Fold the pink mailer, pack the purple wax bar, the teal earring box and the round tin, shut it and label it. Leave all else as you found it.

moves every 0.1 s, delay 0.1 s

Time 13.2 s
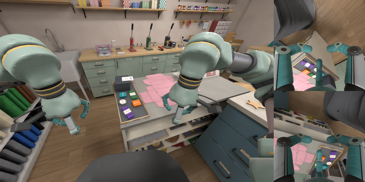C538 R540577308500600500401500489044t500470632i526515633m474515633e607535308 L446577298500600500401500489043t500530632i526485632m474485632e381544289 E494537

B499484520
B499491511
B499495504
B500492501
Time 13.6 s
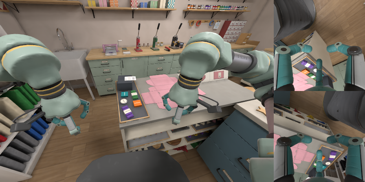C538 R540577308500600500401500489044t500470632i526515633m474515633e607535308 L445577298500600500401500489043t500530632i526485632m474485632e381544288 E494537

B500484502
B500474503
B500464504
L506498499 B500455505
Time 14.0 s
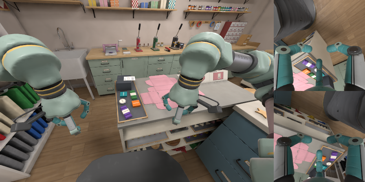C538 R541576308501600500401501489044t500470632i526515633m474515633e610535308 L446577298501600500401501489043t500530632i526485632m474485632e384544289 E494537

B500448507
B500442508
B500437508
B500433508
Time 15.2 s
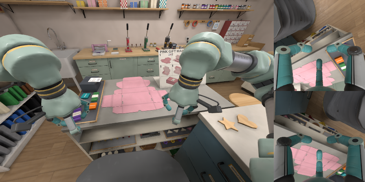C538 R540577308500600500401500489044t500470632i526515633m474515633e607535308 L446577298500600500401500489043t500530632i526485632m474485632e381544289 E494537

B500461505
B500470504
B500479503
B500488501
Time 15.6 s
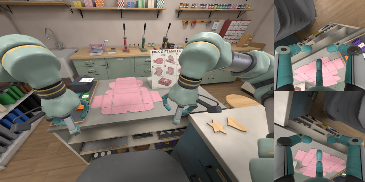C538 R540577308500600500401500489044t500470632i526515633m474515633e606535308 L445577298500600500401500489043t500530632i526485632m474485632e380544288 E494537

hold
hold
hold
hold
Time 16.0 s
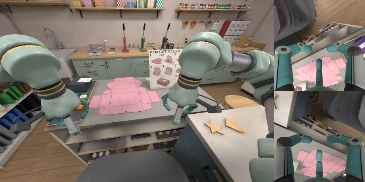C538 R540577308500600500401500489044t500470632i526515633m474515633e607535308 L446577298500600500401500489043t500530632i526485632m474485632e381544288 E494537

hold
E501502
E510512
E522527
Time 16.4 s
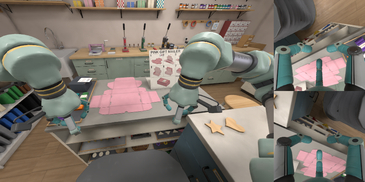C538 R540577308500600500401500489044t500470632i526515633m474515633e608535308 L446577298500600500401500489043t500530632i526485632m474485632e382544289 E494538

E528534
E522526
hold
hold
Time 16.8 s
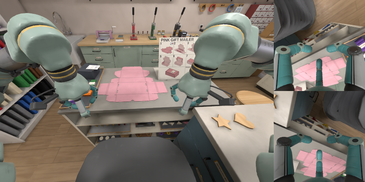C545 R548574305500600500400500499044t500470632i526515633m474515633e615532299 L453574303500600500400500498043t500530632i526485632m474485632e388541301 E499544

hold
hold
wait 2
R493507529500500503500 L502507528500500497500
R486515558500500505500 L504515557500500495500
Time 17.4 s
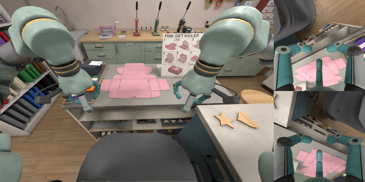C546 R549574304500600500400500500044t500470632i526515633m474515633e616532297 L454574304500600500400500500043t500530632i526485632m474485632e389541303 E500545

R482524579500500507500 L505523577500499493500
R482528582500499508500 L504527581501499492500
R483529574501499509500 L504528572501499492500
R485529563501499509500 L505529562502500492500
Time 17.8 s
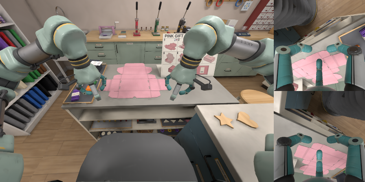C546 R544580325493600499400493500044t500470632i526515633m474515633e612537302 L456580325507600499400507500043t500530632i526485632m474485632e390545304 E500545

R487529550502500509500 L506529549502500492500
R489530539501500508500 L506530538501499492500
R490531528501500506500 L507530527501499494500
R491531520 L507531519
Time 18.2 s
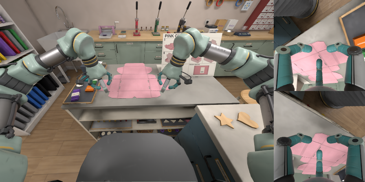C546 R539590343484599499401484499044t500470632i526515633m474515633e607545307 L458590343516599499401516499043t500530632i526485632m474485632e393553306 E500545

R492532512 L507532512
R494531507 L506531507
R496522503 L504522503
R498512501 L502512501
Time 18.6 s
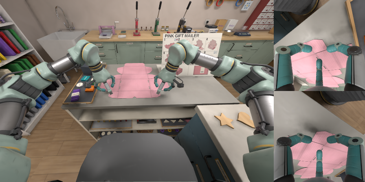C546 R536600349481598499402481499044t500470632i526515633m474515633e605552309 L460600348519598500402519499043t500530632i526485632m474485632e395560307 E500545

hold
hold
hold
hold
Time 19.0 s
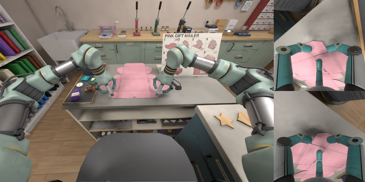C546 R536604349481598500402481499044t500470632i526515633m474515633e605555309 L461603349519598500402519499043t500530632i526485632m474485632e395562307 E500545

R499504499 L500504499
R498509500 L500509500
R497513500 L500514500500501499500
R496514500 L500514500
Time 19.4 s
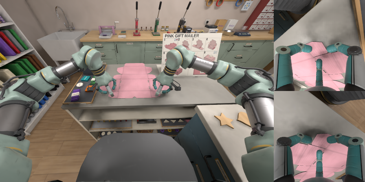C546 R535605349481598500402481499044t500470632i526515633m474515633e604555310 L461605349519598500402519499043t500530632i526485632m474485632e395563307 E500545

R497510500 L500510500
hold
Lt500501501
Rt500499502
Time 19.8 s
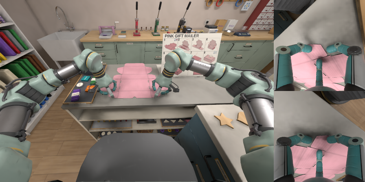C546 R535608350481598500402481499044t500471631i526515633m474515633e604557310 L460608349519598500402519500043t500529631i526485632m474485632e395565307 E500545

Lt500502502
hold
R499501499t500498503 L501501499
R498500499 L502500499t500503503
R495499499 L504499499
R492499499 L507499499
R490500499t500499502 L510500499
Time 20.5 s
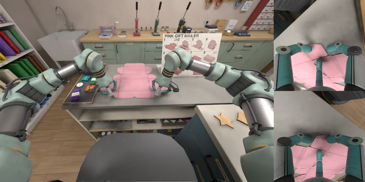C546 R534608350481598500402481499044t500470632i526515633m474515633e603557311 L461608349519598500402519500044t500530632i526485632m474485632e395565307 E500545

R489501499 L511501499t500501502
R492501498 L510501498
R496501496 L508501496
R499501493 L508502493t500498501
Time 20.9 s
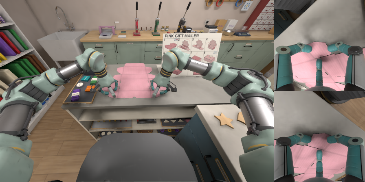C546 R532607350482598500402482499046t500468633i526515633m474515633e601557312 L463607349519598501402519500046t500533634i526485632m474485632e397565309 E500545

R502502489t500503501 L509502489t500496500
R505502484 L512502484t500495500
R508502481t500504500 L514502480t500494499
R510502479 L516502478t500493499
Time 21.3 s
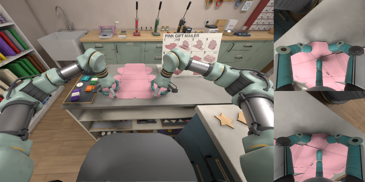C546 R533607348482598500402482499046t500467634i526515633m474515633e603557310 L465607347518598501402518500047t500535634i526485632m474485632e397565308 E500545

R511502478t500505499 L516502478t500492499
R510501477t500506499 L517501478t500491498
R510498477 L517498478t500490498
R508495478t500507499 L516495478t500490498
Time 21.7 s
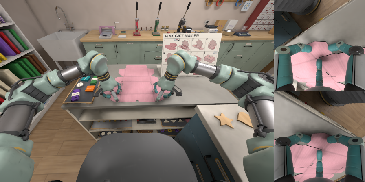C546 R537607342482598501402482499046t500467634i526515633m474515633e608558307 L469607341518598501402518499046t500534634i526485632m474485632e398566309 E500545

R507492481t500507498 L515492480500500499500t500489497
R503489484t500509497 L514489484
R500487488t500510496 L513487488t500488495
R496485491t500511495 L512485492
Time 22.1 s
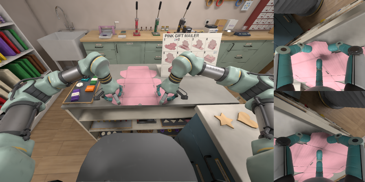C546 R540606336481598500402481500047t500465635i526515633m474515633e613557304 L472606335519598500402519499046t500534635i526485632m474485632e399567309 E500545

R492485494t500512494 L512485495t500487494
R489485497t500514494 L514485497
R485485498t500515493 L516486498t500486493
R482486498t500515493 L519487498t500486494
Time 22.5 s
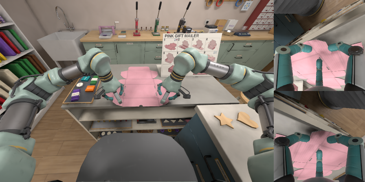C546 R540601334482598500402482500048t500464635i526515633m474515633e613555304 L475601334518598501402518499046t500534634i526485632m474485632e401564311 E500545

R479488498t500516494 L521489498t500487495
R477492498 L522493498t500491499
R476495498 L522495498t500498503
R477497498500500502500t500500504 L522496498500500498500t500502504
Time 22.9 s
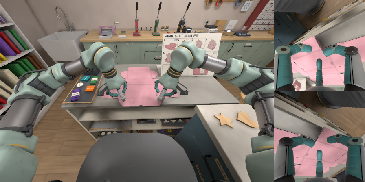C546 R534596334481598500402481499037t500481625i526515633m474515633e608552307 L480596334519598501402519500036t500519625i526485632m474485632e406561314 E500545

R477499498500500505500t500496505 L522498498500500495500t500506506
R478501498500500508500t500492507 L522501498500500492500t500509507
R479504498500500511500t500490508 L521505498500500489500t500510508
R481505499500500512500t500490506 L519507499500500488500t500510506
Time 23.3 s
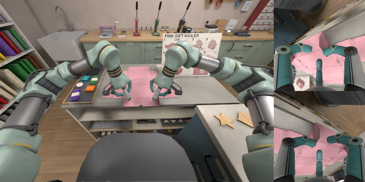C546 R527596334478597500403478499038t500480628i526515633m474515633e604553310 L487595334522597501403522500038t500521628i526485632m474485632e411562316 E500545

R484507499500500513500t500492503 L516507499500500487500t500507504
R486508499500500512500t500494502 L514508498500500488500t500506502
R488509498500500511500t500496501 L512509498500500489500
R489510499501500509500 L510510499500500491500
